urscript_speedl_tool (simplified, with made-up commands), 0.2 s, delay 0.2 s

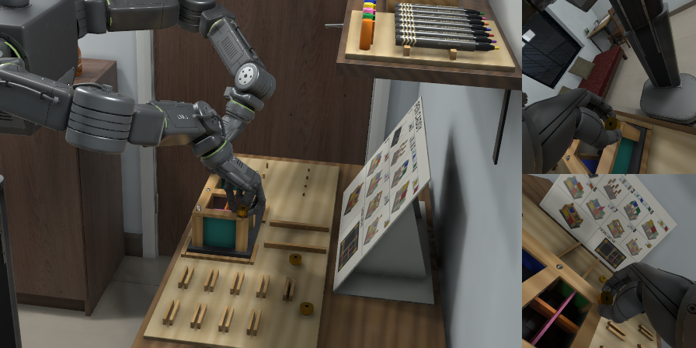R -6 750 1368, -2 100 1, 99 2 -15, 18, tips 11 24 104, 20 55 105, 5 55 104, -8 36 47, -18 35 42. L -67 750 1559, 1 100 1, 74 -2 68, 18, tips 15 -24 104, 20 -55 105, 4 -55 105, -8 -36 47, -18 -35 43. Base. Camera 868, 2 44 90, 100 -4 0

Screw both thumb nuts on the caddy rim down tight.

right: speedl(in_tool([0.002, 0.002, -0.003, 0.04, -0.03, -1.25]), a=5)
right: rq_move(179)
right: set_thumb([0.000, -0.010, 0.001])
right: set_index([0.003, 0.012, 0.000])
right: set_middle([0.000, 0.016, 0.001])
right: set_ring([0.000, 0.000, 0.000])
right: set_little([0.000, 0.000, 0.000])
left: speedl(in_tool([0.001, 0.002, -0.008, 0.00, 0.02, -1.33]), a=5)
left: rq_move(181)
left: set_thumb([-0.001, 0.008, 0.000])
left: set_index([-0.003, -0.011, 0.002])
left: set_middle([0.000, -0.008, 0.001])
left: set_ring([0.000, 0.000, 0.000])
left: set_little([0.000, 0.000, 0.000])
set_base([0.000, 0.000, 0.00])
